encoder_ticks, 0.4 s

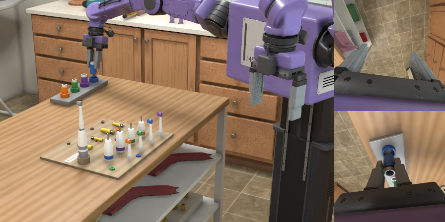R joints 138 77 -41 30 31 -87 -80, 224 -833 91, 19 8 -98, -40 92 0, 26. L joints 165 -3 -17 98 31 -82 5, 479 338 334, 0 0 -100, 0 100 0, 94. Torso joints 785. Base. Camera 1300 1019 742, -57 -73 -37, -79 62 0
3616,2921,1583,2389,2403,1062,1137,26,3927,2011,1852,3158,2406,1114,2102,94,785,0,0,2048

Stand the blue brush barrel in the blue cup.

3517,2948,1710,2360,2368,1069,1139,19,3927,2010,1852,3158,2406,1114,2103,94,785,0,0,2048
